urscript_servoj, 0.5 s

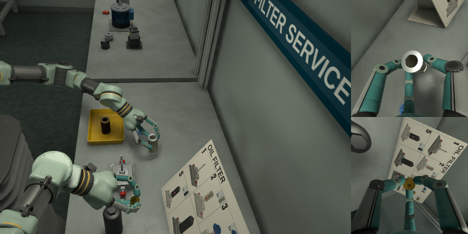R joints 118 46 -121 131 -156 81 -99, 548 -211 239, 74 0 -67, 67 -12 73, 20, tips 0 -19 145, 16 9 145, -15 9 145. L joints 55 39 -60 97 -149 59 -83, 655 139 88, 65 -40 -64, -52 -85 0, 32, tips 0 42 147, 13 -8 146, -12 -8 146. Torso joints 350. Base. Camera 521 -607 931, 20 70 -68, 98 -19 10
servoj([2.0641, 0.8086, -2.1094, 2.2911, -2.7179, 1.4110, -1.7214]) # right
rq_move(219) # right
set_thumb([0.000, -0.019, 0.145]) # right
set_index([0.016, 0.009, 0.145]) # right
set_middle([-0.015, 0.009, 0.145]) # right
servoj([0.9605, 0.6796, -1.0548, 1.6947, -2.6086, 1.0357, -1.4504]) # left
rq_move(198) # left
set_thumb([0.000, 0.042, 0.147]) # left
set_index([0.013, -0.008, 0.146]) # left
set_middle([-0.012, -0.008, 0.146]) # left
set_torso([0.350])
set_base([0.000, 0.000, 0.0000])

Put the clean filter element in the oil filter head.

rq_move(246) # right
set_thumb([-0.001, -0.006, 0.138]) # right
set_index([0.001, 0.001, 0.137]) # right
set_middle([0.004, -0.002, 0.134]) # right
servoj([0.9993, 0.6910, -1.0560, 1.7221, -2.5947, 1.0803, -1.4500]) # left
rq_move(225) # left
set_thumb([0.000, 0.034, 0.145]) # left
set_index([0.011, -0.004, 0.144]) # left
set_middle([-0.012, -0.003, 0.144]) # left
